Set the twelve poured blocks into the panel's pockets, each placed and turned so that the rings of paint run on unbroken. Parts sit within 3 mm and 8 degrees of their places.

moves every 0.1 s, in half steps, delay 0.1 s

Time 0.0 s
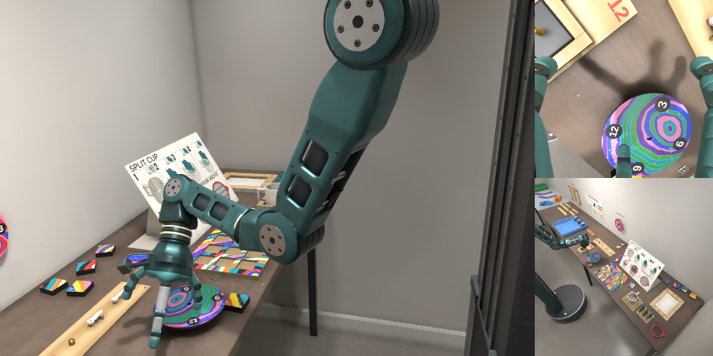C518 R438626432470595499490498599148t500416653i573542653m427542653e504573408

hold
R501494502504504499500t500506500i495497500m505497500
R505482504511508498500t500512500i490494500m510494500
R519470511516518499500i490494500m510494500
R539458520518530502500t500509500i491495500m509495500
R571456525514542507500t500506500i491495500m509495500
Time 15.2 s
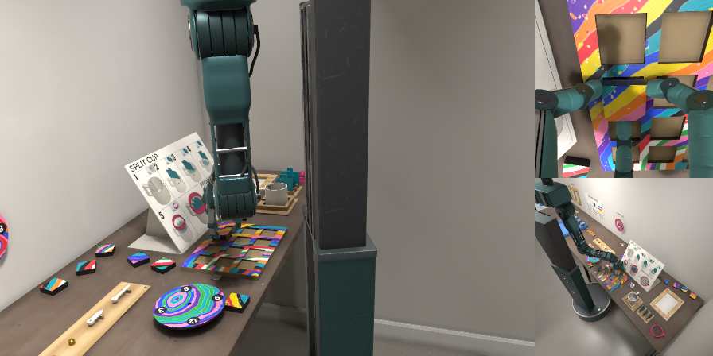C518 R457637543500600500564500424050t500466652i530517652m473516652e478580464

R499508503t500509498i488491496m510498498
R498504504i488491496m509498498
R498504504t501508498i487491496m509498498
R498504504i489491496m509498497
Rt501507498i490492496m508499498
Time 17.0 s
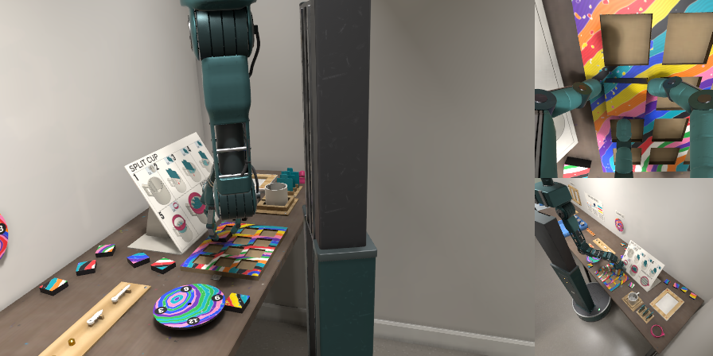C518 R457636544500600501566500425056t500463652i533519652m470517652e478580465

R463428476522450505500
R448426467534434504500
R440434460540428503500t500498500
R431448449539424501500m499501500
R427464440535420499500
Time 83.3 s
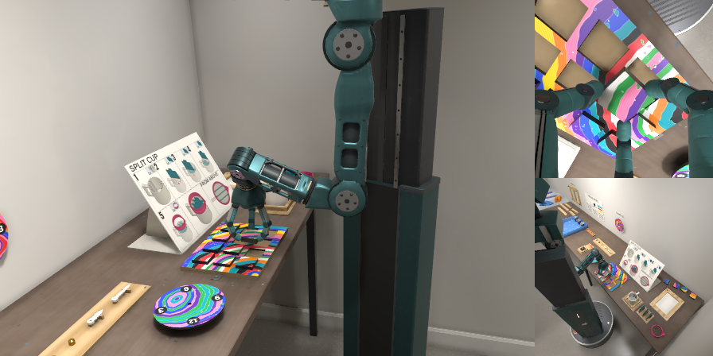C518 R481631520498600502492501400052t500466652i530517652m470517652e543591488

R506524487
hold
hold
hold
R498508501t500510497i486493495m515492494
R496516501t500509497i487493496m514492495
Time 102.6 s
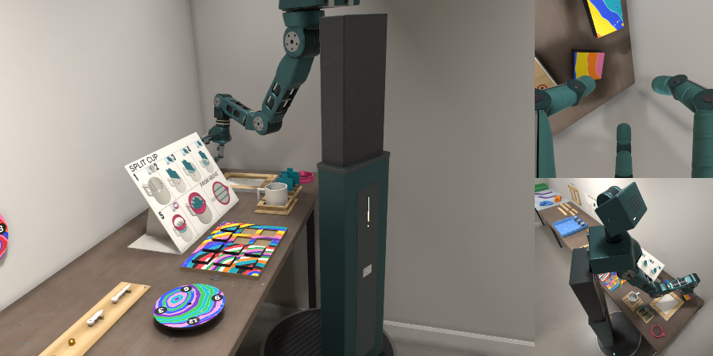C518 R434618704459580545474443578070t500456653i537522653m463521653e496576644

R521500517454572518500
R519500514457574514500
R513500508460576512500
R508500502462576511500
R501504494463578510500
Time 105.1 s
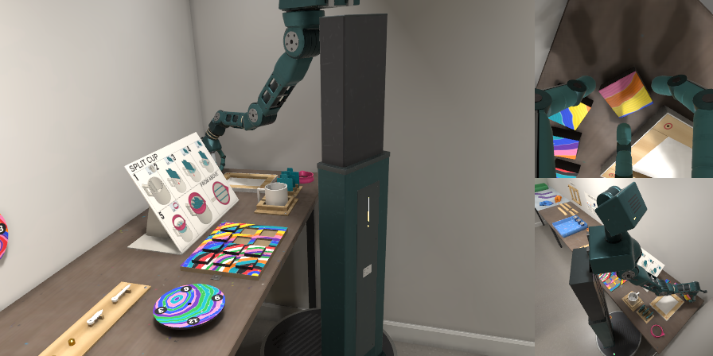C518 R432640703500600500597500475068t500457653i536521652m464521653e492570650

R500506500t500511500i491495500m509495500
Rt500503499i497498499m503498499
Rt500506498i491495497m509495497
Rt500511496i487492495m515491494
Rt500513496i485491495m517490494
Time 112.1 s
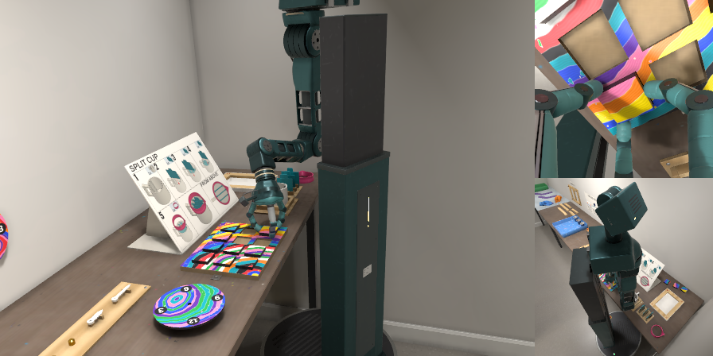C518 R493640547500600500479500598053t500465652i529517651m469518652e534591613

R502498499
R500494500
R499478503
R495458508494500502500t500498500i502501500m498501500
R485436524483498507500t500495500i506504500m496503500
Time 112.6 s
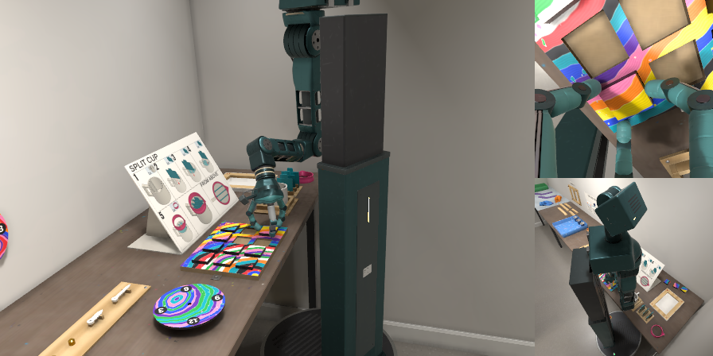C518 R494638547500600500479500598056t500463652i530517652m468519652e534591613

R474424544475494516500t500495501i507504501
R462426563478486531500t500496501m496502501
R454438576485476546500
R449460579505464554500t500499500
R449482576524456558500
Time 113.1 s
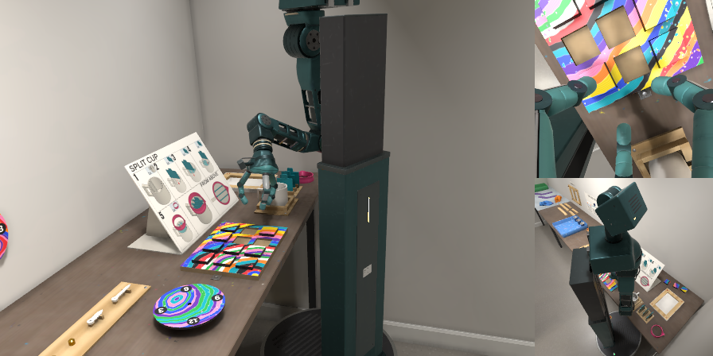C518 R485620560480596481467512594069t500457653i537521652m463521652e546589616

R453496571537450557500
R457500566547448553500
R458500561551446548500
R462500558553442542500
R467498555555442536500
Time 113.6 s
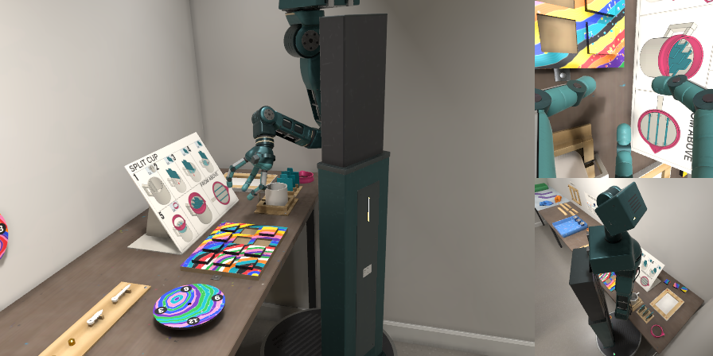C518 R472617578441580490435461565070t500457653i537521652m463522653e552588615

R471496550557442532500
R474496548558442527500
R480496546559440521500
R486496548561440513500
R491496549562440507500
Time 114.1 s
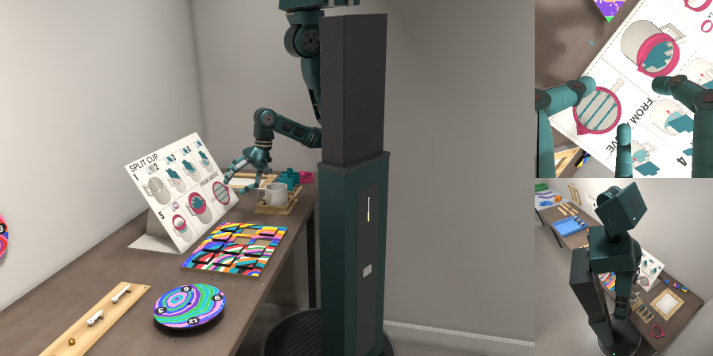C518 R464615592426566490434425496070t500457653i537521652m463522653e554587615

R495498551562442500500
R497498554562442493500
R500496558562444486500
R503494563562448478500
R503488567558450472500
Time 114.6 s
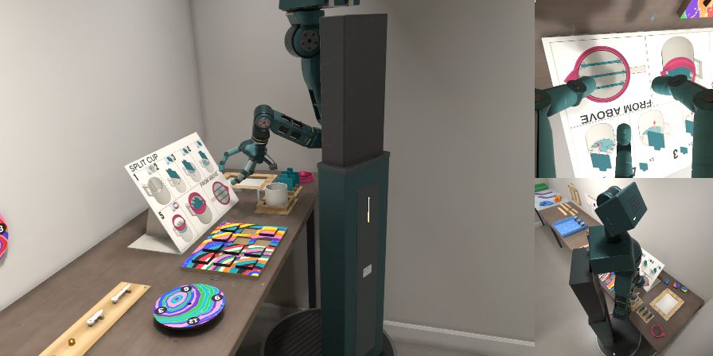C518 R463615606434574489455449427070t500457653i537521652m463522653e553588613

R500482569554454465500
R496472574547458462500
R493462576541460461500
R486448581537462461500
R478436586531462463500
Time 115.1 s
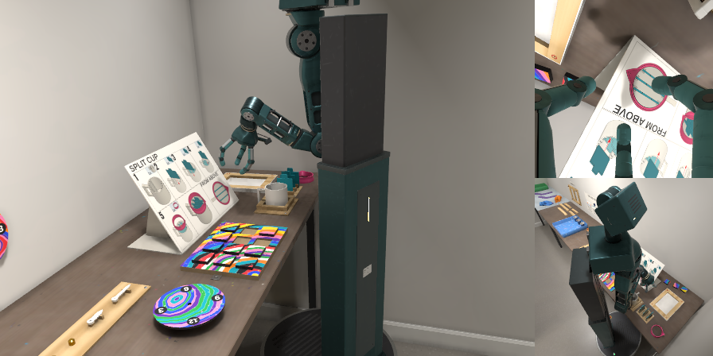C518 R464609625462592505486499401070t500457653i537521652m463522653e539591608

R466428591526458471500
R453424593525454479500
R439426590524454489500
R427436586522454497500
R415470582513460501500
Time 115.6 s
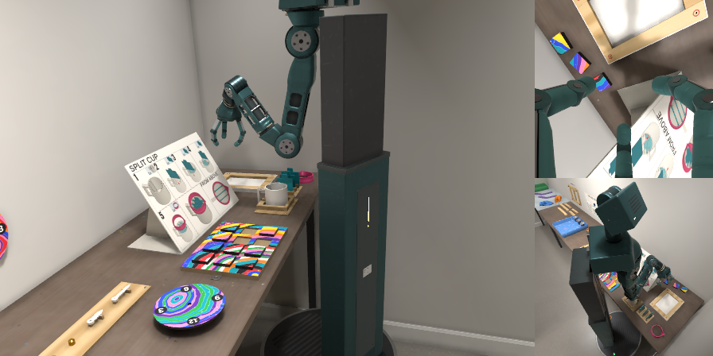C518 R454591650479596518526523406070t500457653i537521652m463522653e512589612

R408510575503470501500
R413554561492484495500
R425588547483496489500
R438608533483502485500
R448614522485504484500
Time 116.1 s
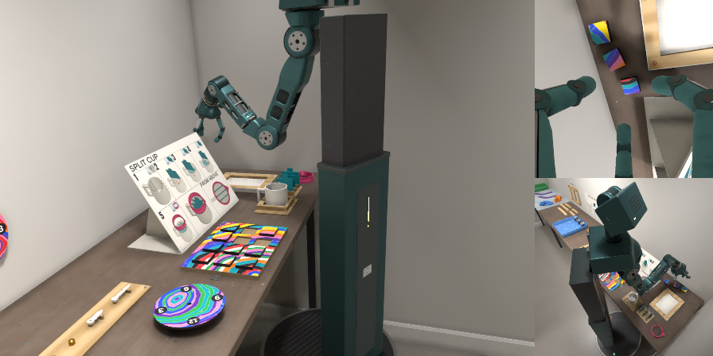C518 R431596668480597512547520414070t500457653i537521652m463522653e498584623

R455616515486504483500
R460614512489504483500
R467606507493502486500
R473596503495502489500
R482576498497500492500
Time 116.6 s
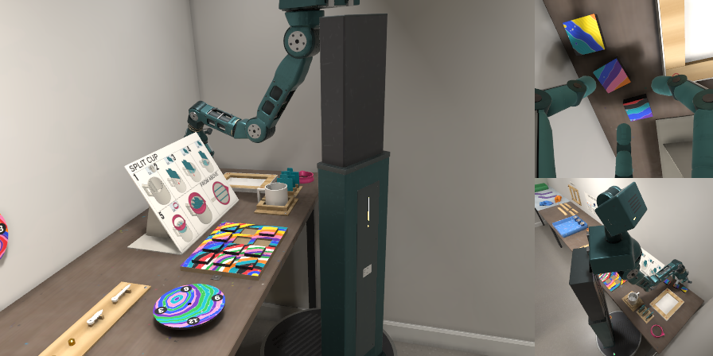C518 R419627674497600501547502412070t500457653i537521652m463522653e487577628

R488556493
R494530494
hold
hold
hold
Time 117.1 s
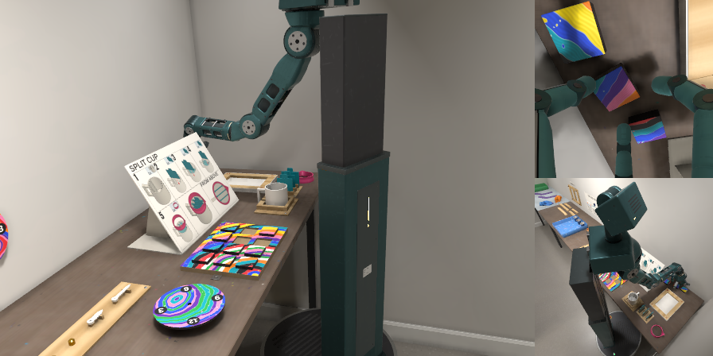C518 R417637673500600500547500412070t500457653i537521652m463522653e485576629

R492506505
R486512512
R490514511499498498500
R498518504i499500500m501500500
R500518500t500504499i495497499m505497499
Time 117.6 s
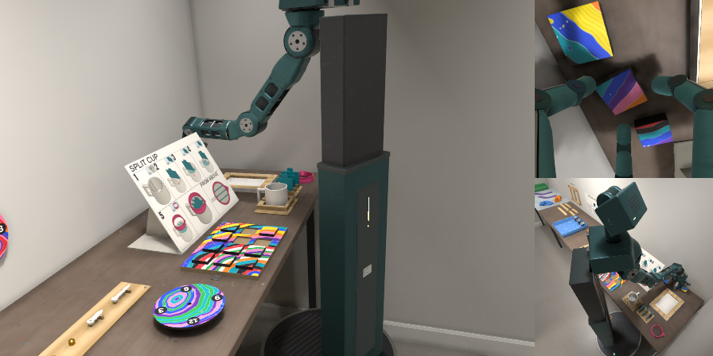C518 R415639675500600500547499412070t500457653i537521652m463522653e482574630

R502518499t500502500i498499500m502499500
R500512500t500507500i494497500m506496500
Rt500511500i491495500m509495500
Rt500512500i490494500m510494500
Rt500503499i495497499m505497498
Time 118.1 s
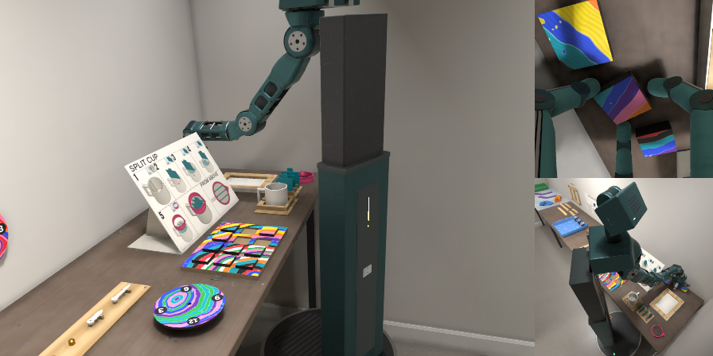C518 R415642675500600499548499412056t500464652i531518652m468518653e481573631

Rt500506497i492496496m512493495
Rt500512495i487492494m518490492
Rm517490494
Ri490494496m515491494
R500496500
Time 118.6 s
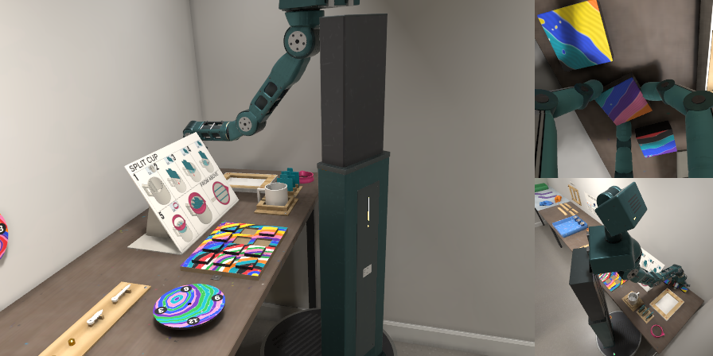C518 R415643675500600499548499412049t500465652i526515651m471517652e482573631

R500482500501502502500
R501462497501504502500
R500434493502510503500
R497408488502516506500m514490495
R496390476504518509500m514490495
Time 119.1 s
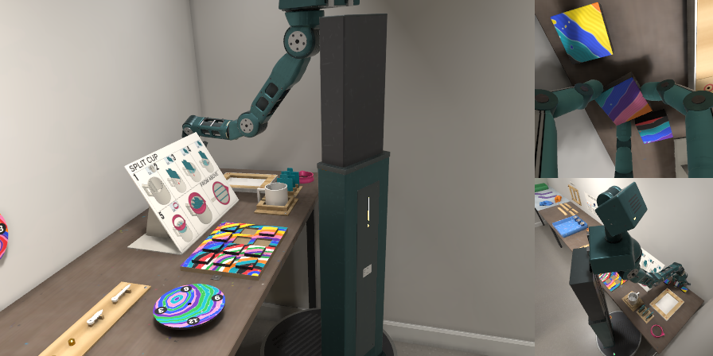C518 R415632674498600501543502410049t500465652i526515651m471517652e483575629

R495382463509514513500m514490495
R490380452510508520500i491494497m514490495
R487382447512504526500i491494497m514490495
R484384443515496533500i491494497m514489495
R482388440516490542500i491494497m514489495
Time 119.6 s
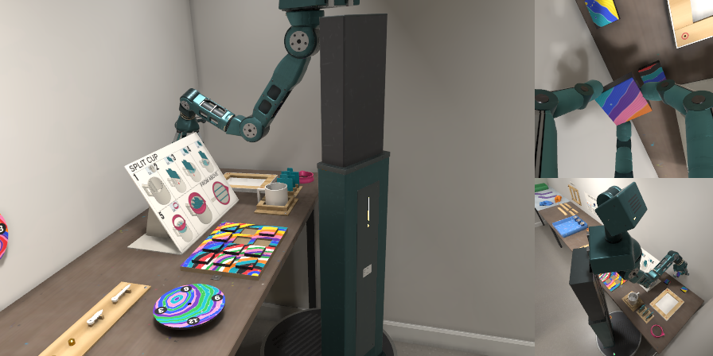C518 R412604664482598509533515407049t500465652i526515651m471517652e485577623

R480392437513486553500i491494496m514489494
R478398433506484563500i491494496m514489494
R475408433493484569500i491494496m514489494
R473418434479486574500i491494497m514489495
R476428437464486573500i491494497m513489495
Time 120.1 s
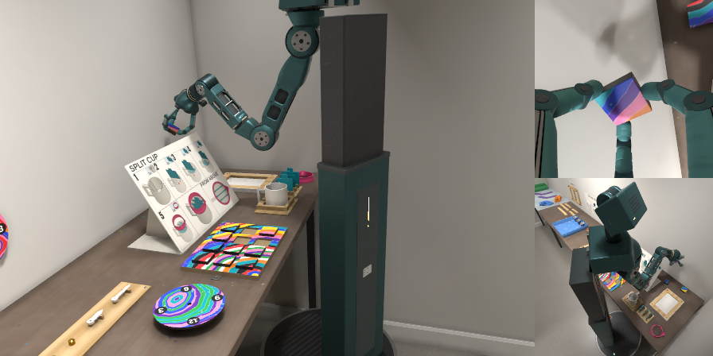C518 R406575647436576511529537412049t500465652i526515651m471517652e495584615

R481434438453484571500i491494497m513488495
R489436440445482565500i491493497m513488495
R498438442440482561500i491493497m513488495
R507438448436482556500i491493497m513488495
R513436454432478554500i491493496m513488494
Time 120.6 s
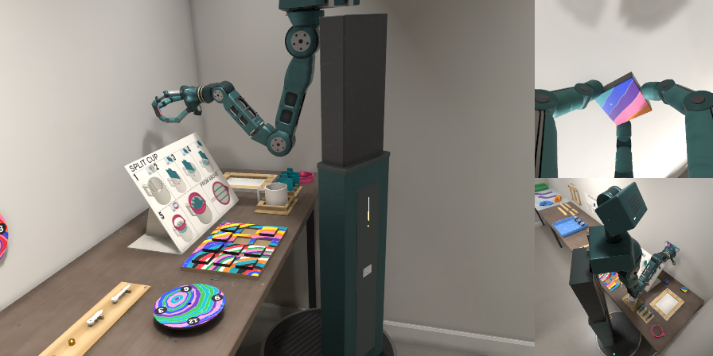C518 R401555630405521478525512404049t500465652i526515651m471517652e509589613

R519434456430476550500i491493496m513488494
R523436459430474546500i491493496m513487494
R528438458429472542500i492493497m513487495
R529442457430468539500i492493497m513487495
R531448456429464534500t500513496i492493497m513487495
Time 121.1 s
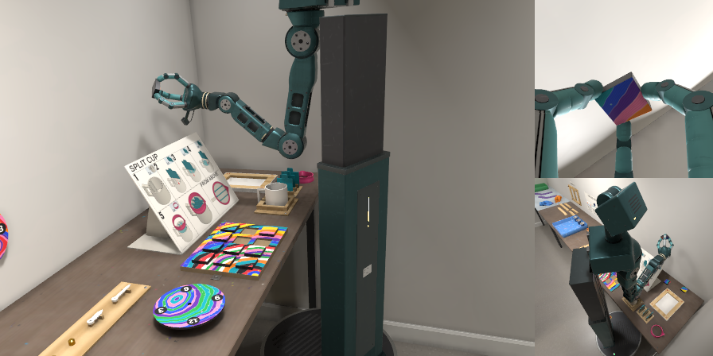C518 R407536617416459465549469419049t500465652i526515651m471517652e518591610

R530454454427460531500i492493497m513487494
R529462450427456524500i492493497m513487494
R529474445428452518500i492493497m513487494
R527490439429450508500i492493497m513487494
R526506433431448497500i492493497m513487494
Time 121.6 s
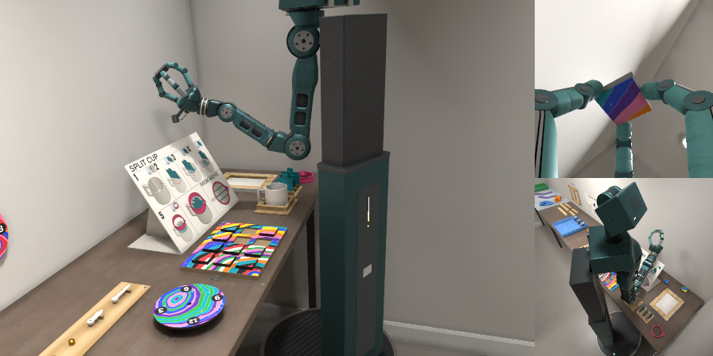C518 R416524605442421481581447475049t500465652i526515651m471517652e522591608

R526526426437448484500i492493497m512487494
R526544423441448472500i493493497m512486494
R526562426446450461500i493493497m512486494
R523574433451454451500i493493497m512486494
R518584440456460443500t500514495i493493497m512486494
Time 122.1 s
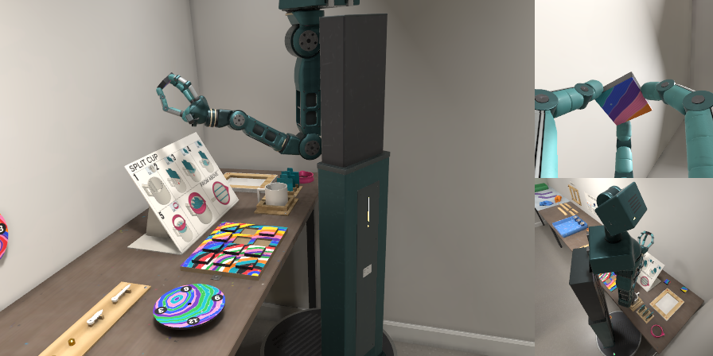C518 R422533586432427500565439545049t500465652i526515651m471517652e532591608

R515590450457466437500i493493497m512486494
R514592455457470435500i493493497m512486494
R513592458458476432500t500513496i493494497m512486494
R517596460460482431500i493494497m512486494
R521596460461484430500i493494497m512486494
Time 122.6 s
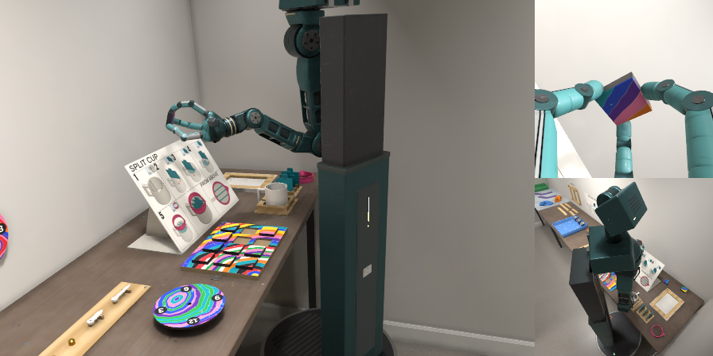C518 R426558573403476496510445583049t500466652i526515651m471517652e539591611

R530594459465488428500i493494497m512486494
R538592459469492427500i494494497m512486494
R545594459473496427500i494494497m512486494
R551594457476498427500i494494498m512485495
R558590457482498426500i494494498m512485494
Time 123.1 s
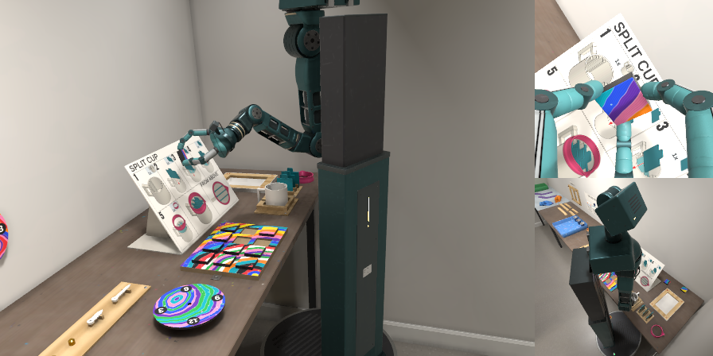C518 R435586561409538485476480595049t500466652i526515651m471517652e536591610

R564590458487500425500i494494498m512485494
R565586457492504426500i494494498m512485494
R568588453500504426500i494494498m512485494
R568588451506506429500i494494498m512485494
R568590451511506433500i494494498m512485494
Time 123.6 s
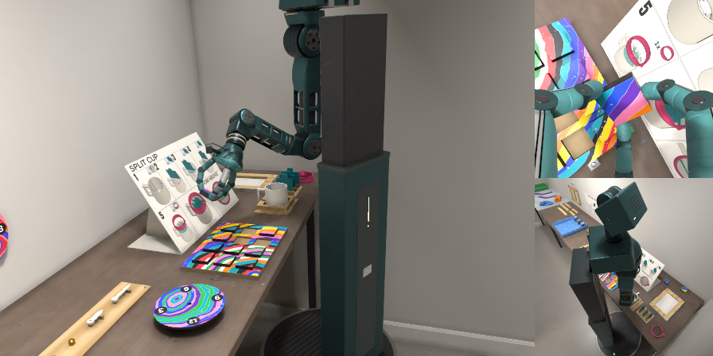C518 R453611549452586481474507596049t500466652i526515651m471517652e528591607

R563586454516506444500i494494498m512485494
R557578460519504456500i494494498m512485494
R546560472518500469500i494494498m512485494
R532544484514498481500i494494498m512485494
R516522492506500491500i494494498m512485494
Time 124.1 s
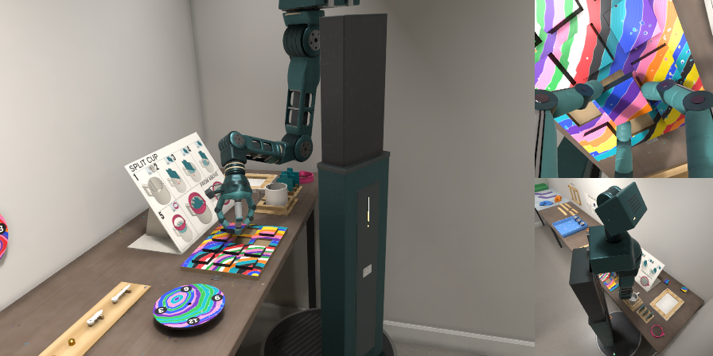C518 R471633539496600497481502598049t500466652i526515652m471517652e519590599

R506506498i494494497m512485494
Ri495494497m512485494
Ri495494498m512485494
R498502501t500512496i495494498m511486495
R496508498t500511496i496495498m510486495
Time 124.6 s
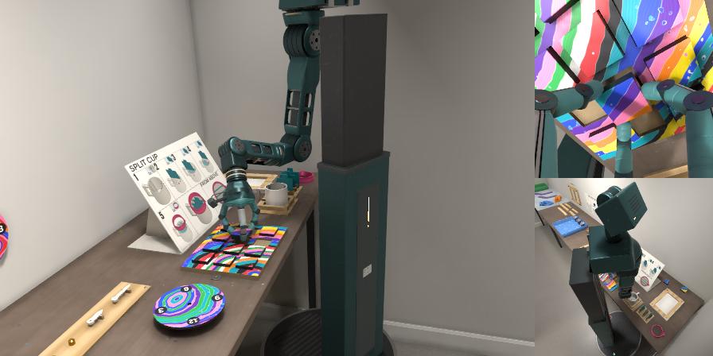C518 R473636538500600500481500598049t500466652i526515651m471517652e519590598

R494514499i497495498m510487495
R496516498500498500500t499510497i497495499m510487496
R500514500t499512497i497495499m511487495
Rt499514495i495494498m512486494
R505504504t499513496i496494498m512486494
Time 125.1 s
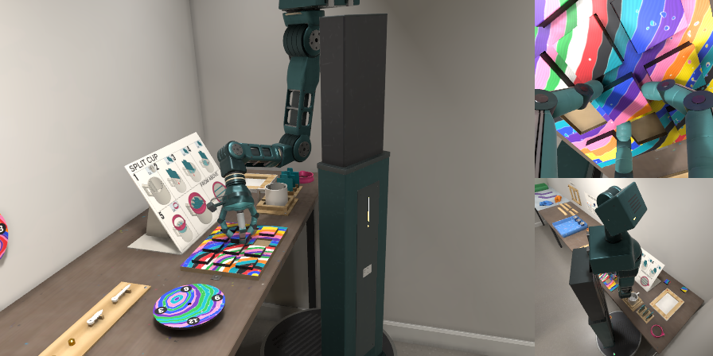C518 R472639538500600499480501598049t500465652i526515651m471517652e518590598

R504504502t499511497i496494499m511486495
R501504502i497494499m510487495
Ri497495499m510487495
Ri498495499m510487496
Ri498495499m510487496
Ri498495499m510488496
Rt500508498i499496499m508491497
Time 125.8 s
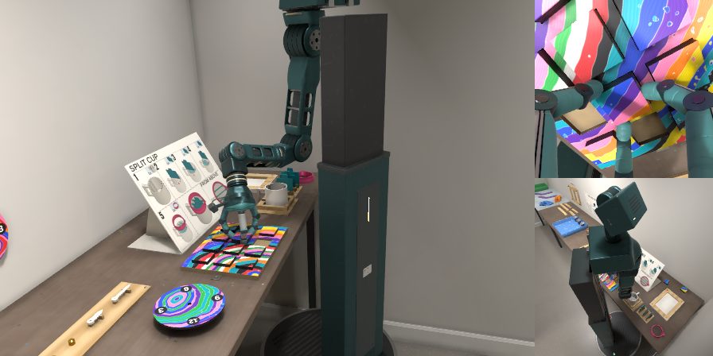C518 R473640538500600500480500598049t500465652i526515651m471517652e519590598

Rt500503499i500499500m503497499
Rt500499500i501500500m499500500
R500500500t500499500i501501500
Rt500498500i502501500m499501500
R500498500
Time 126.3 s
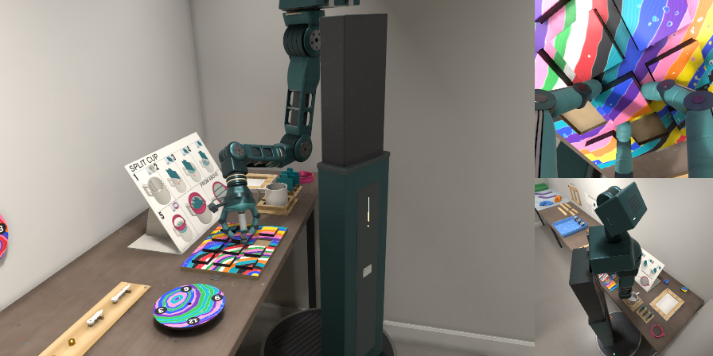C518 R473640538500600500480500598052t500463652i526515651m469518652e519590598

R500494500i502501501
R497478502498500501500i502501501
R493458507495498503500t500498500i503502501m498501500
R477436520488494510500t500495500i508505500m495503500
R460420533480490520500i508505500m495503500
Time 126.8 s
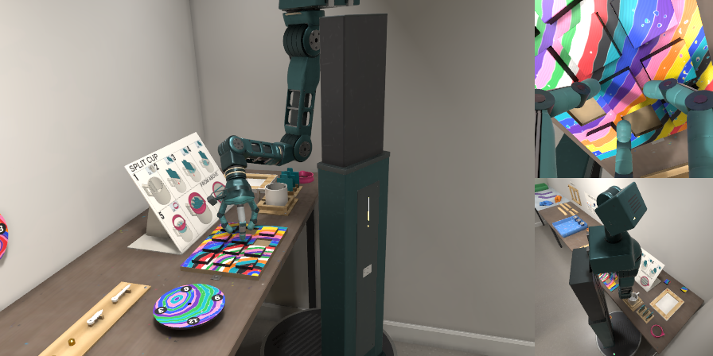C518 R472633539498600497479503598057t500461652i529517652m468519652e519590599

R444412549475488531500i507504500
R433410558476490540500m498501500
R426408558479496552500
R425410554482502560500
R426410548487508564500t500499500
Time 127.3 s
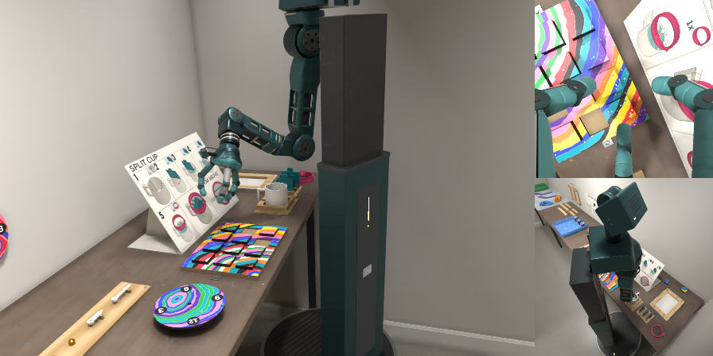C518 R454609552464590475468514594069t500458652i537521652m463521652e522591604

R428408547491512563500
R429408552498516563500
R433410558503518560500
R437412568508520557500
R442418579515520552500
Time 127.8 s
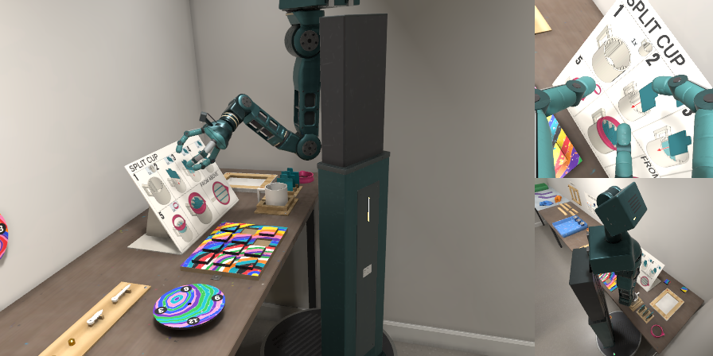C518 R434584566419555479476501597069t500457652i537521652m463521652e528591607

R444426589523522547500
R448434599529522541500
R450446607534522530500
R453458614539522523500
R458468623540522514500
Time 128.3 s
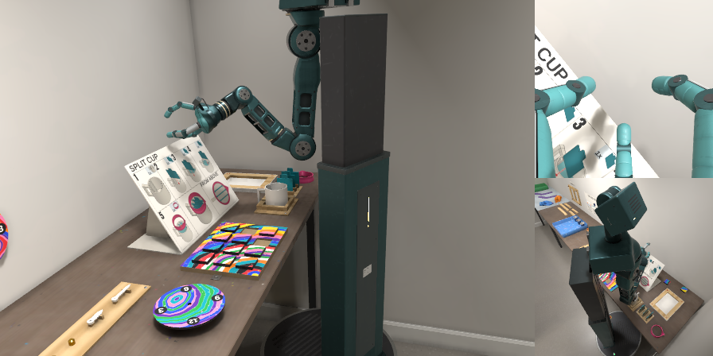C518 R419565593403523506499471596069t500457652i537521652m463521652e524591607

R465478626540520507500
R472486628539520498500
R478494631539520494500
R487504633537520488500
R494512633534518483500
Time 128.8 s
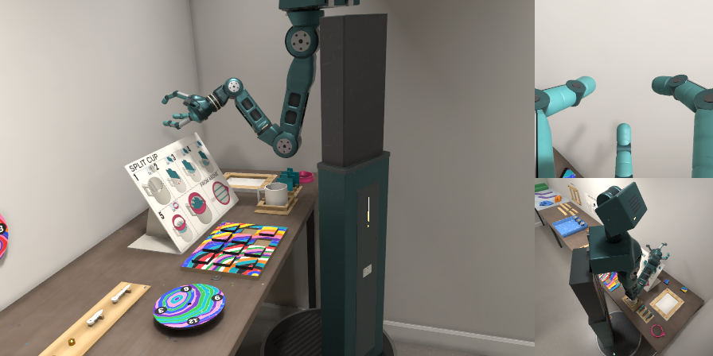C518 R411560628405514529515438577069t500457652i537521652m463521652e512590612

R502522630531516478500
R508532629527516472500
R513540625525514469500
R519548621523510466500
R525560615521508462500
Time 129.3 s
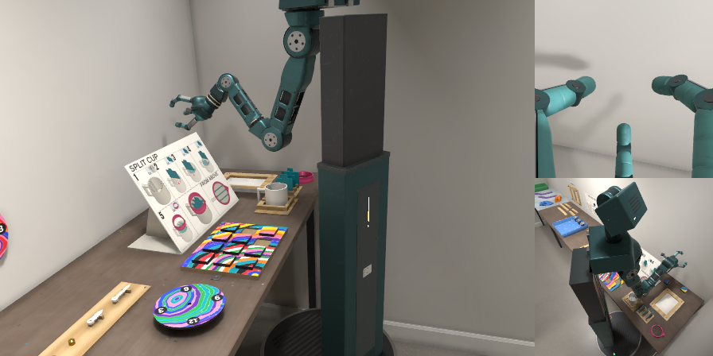C518 R412568663415525546506417556069t500457652i537521652m463521652e504586622

R529570610518504457500
R530582597515498454500
R529592584517492449500
R521602561519482442500
R510604537524470439500
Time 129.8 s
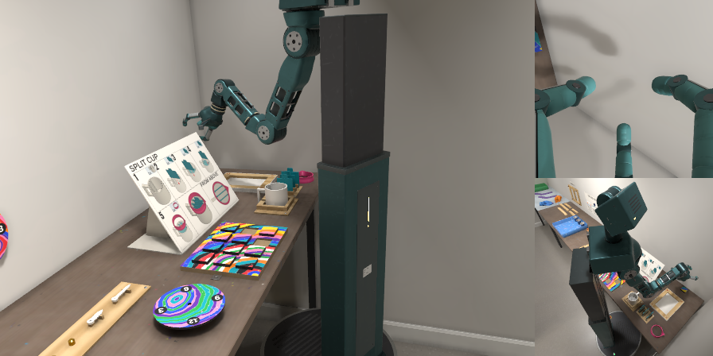C518 R420591690429550550468414540069t500457652i537521652m463521652e499582632

R499602510528458436500
R493594490532450439500
R496582486537446443500
R500572493541440449500
R502562503541434464500
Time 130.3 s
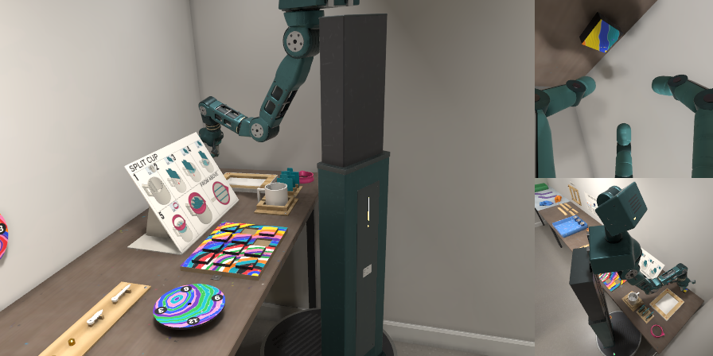C518 R421617691444572541419441492069t500457652i537521652m463521652e493580631

R501556509537428476500
R498554508527428487500
R493552504520434494500
R492544503512448500500
R494534502506464501500
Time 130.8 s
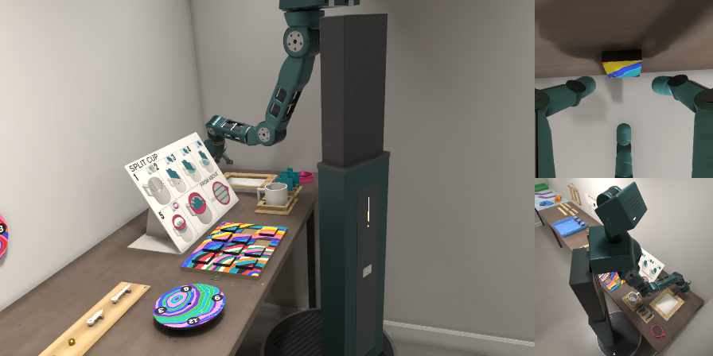C518 R420632692435573522437465431069t500457652i537521652m463521652e499583628

R497516502501482502500
R500504500501494502500
hold
hold
hold
